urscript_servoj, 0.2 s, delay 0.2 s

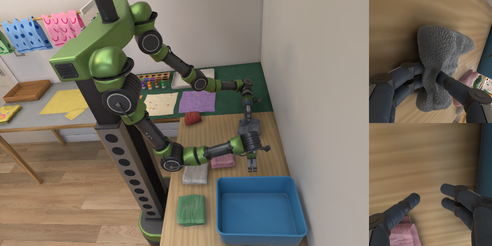R joints -3 10 96 36 -100 100, 535 -144 73, 4 -7 -100, 0 -100 7, 30, tips 0 -24 146, 12 23 147, -12 23 147. L joints 24 28 41 78 -111 67, 556 221 34, 0 -73 -69, 0 -69 73, 6, tips 0 12 144, 12 -12 145, -12 -12 145. Torso joints 662. Base. Camera 446 -897 1062, -18 73 -66, 98 9 -17
servoj([-0.0507, 0.1801, 1.6736, 0.6324, -1.7381, 1.7520]) # right
rq_move(195) # right
set_thumb([0.000, -0.024, 0.146]) # right
set_index([0.012, 0.023, 0.147]) # right
set_middle([-0.012, 0.023, 0.147]) # right
servoj([0.4180, 0.4921, 0.7240, 1.3584, -1.9402, 1.1612]) # left
rq_move(242) # left
set_thumb([0.000, 0.012, 0.144]) # left
set_index([0.012, -0.012, 0.145]) # left
set_middle([-0.012, -0.012, 0.145]) # left
set_torso([0.662])
set_base([0.000, 0.000, 0.0000])

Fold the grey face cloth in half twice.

rq_move(193) # right
servoj([0.4366, 0.5341, 0.6291, 1.3547, -1.9571, 1.1065]) # left
rq_move(255) # left
set_thumb([0.000, 0.006, 0.142]) # left
set_index([0.012, -0.008, 0.144]) # left
set_middle([-0.012, -0.007, 0.143]) # left
set_base([0.000, 0.000, 0.0001])
